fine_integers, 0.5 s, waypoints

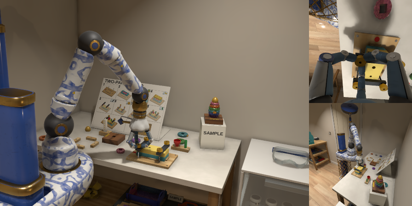R 351 -210 65, 0 0 -100, 93 -38 0, 20, tips 0 -18 131, 16 7 132, -14 12 131. Base. Camera -926 -797 708, 89 36 -29, 39 -92 4
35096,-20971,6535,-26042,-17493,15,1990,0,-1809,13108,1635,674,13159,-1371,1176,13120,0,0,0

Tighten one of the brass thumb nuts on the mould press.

34995,-20980,6618,-29699,-10072,-2,497,0,-807,12407,-163,279,11959,-71,-126,12020,0,9,3
